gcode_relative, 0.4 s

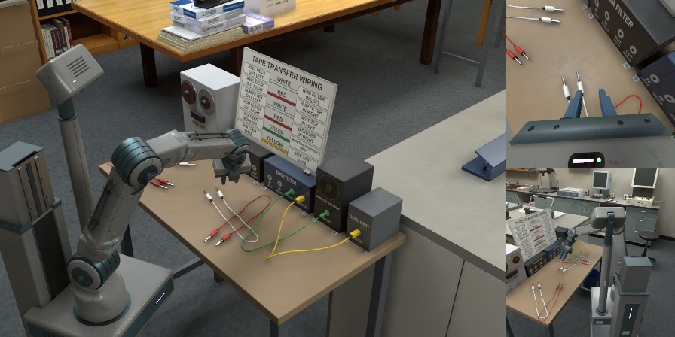R 256 460 81, -30 41 -86, 79 61 1, 31. Base. Camera 975 -922 1086, -36 77 -53, 91 41 -1

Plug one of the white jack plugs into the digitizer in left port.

G91 G1 X-25.5 Y3.6 Z-34.1 A-0.1 B-0.4 C7.7 S30.9
